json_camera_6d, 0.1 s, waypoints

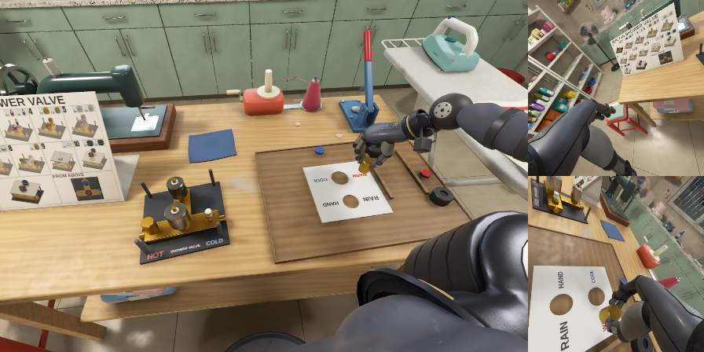R 289 -43 680, 1 64 77, -81 -44 37, 22, tips 15 27 124, 24 63 125, 5 65 125, -10 43 56, -22 42 51. L -524 258 149, 0 64 76, 65 58 -49, 96, tips 15 12 123, 21 -106 124, 4 -106 125, -13 -107 122, -28 -104 102. Base. Head -30 50. Camera 593, 0 -64 -77
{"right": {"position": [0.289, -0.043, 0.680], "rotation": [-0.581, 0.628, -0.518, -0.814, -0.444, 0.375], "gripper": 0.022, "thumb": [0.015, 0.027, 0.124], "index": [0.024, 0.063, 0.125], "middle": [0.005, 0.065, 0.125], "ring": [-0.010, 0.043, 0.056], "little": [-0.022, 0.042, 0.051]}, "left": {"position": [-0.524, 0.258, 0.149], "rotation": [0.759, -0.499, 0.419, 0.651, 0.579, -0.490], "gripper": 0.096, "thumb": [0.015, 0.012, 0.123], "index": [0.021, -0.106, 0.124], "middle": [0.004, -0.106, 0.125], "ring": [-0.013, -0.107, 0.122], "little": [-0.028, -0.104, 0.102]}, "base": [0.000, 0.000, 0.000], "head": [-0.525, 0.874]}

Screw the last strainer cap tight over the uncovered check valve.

{"right": {"position": [0.261, -0.033, 0.673], "rotation": [-0.600, 0.614, -0.513, -0.800, -0.460, 0.385], "gripper": 0.007, "thumb": [0.016, 0.048, 0.118], "index": [0.022, 0.053, 0.122], "middle": [0.005, 0.055, 0.121], "ring": [-0.010, 0.043, 0.056], "little": [-0.021, 0.042, 0.052]}, "left": {"position": [-0.524, 0.258, 0.149], "rotation": [0.764, -0.495, 0.414, 0.645, 0.587, -0.489], "gripper": 0.096, "thumb": [0.015, 0.012, 0.123], "index": [0.021, -0.106, 0.124], "middle": [0.004, -0.106, 0.125], "ring": [-0.013, -0.107, 0.122], "little": [-0.028, -0.104, 0.102]}, "base": [0.000, 0.000, 0.000], "head": [-0.518, 0.874]}
